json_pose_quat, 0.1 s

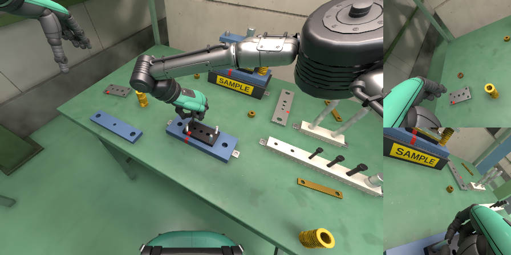R 487 -8 66, -1 -7 -100, 24 -97 7, 2, tips 19 34 106, 19 56 108, 7 45 63, -10 43 56, -22 42 51. L 519 283 260, -1 0 -100, -100 0 1, 96, tips 15 12 123, 21 -106 124, 4 -106 125, -13 -107 122, -28 -104 102. Base. Head 0 44. Camera 139 0 459, 62 0 -79, 0 -100 0
{"right": {"position": [0.487, -0.008, 0.066], "rotation": [0.035, 0.992, 0.121, -0.008], "gripper": 0.002, "thumb": [0.019, 0.034, 0.106], "index": [0.019, 0.056, 0.108], "middle": [0.007, 0.045, 0.063], "ring": [-0.010, 0.043, 0.056], "little": [-0.022, 0.042, 0.051]}, "left": {"position": [0.519, 0.283, 0.260], "rotation": [0.004, 0.707, -0.707, -0.002], "gripper": 0.096, "thumb": [0.015, 0.012, 0.123], "index": [0.021, -0.106, 0.124], "middle": [0.004, -0.106, 0.125], "ring": [-0.013, -0.107, 0.122], "little": [-0.028, -0.104, 0.102]}, "base": [0.000, 0.000, 0.000], "head": [0.001, 0.771]}

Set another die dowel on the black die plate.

{"right": {"position": [0.487, -0.008, 0.070], "rotation": [0.031, 0.992, 0.121, -0.008], "gripper": 0.005, "thumb": [0.019, 0.031, 0.106], "index": [0.019, 0.058, 0.108]}, "left": {"position": [0.519, 0.283, 0.261]}}
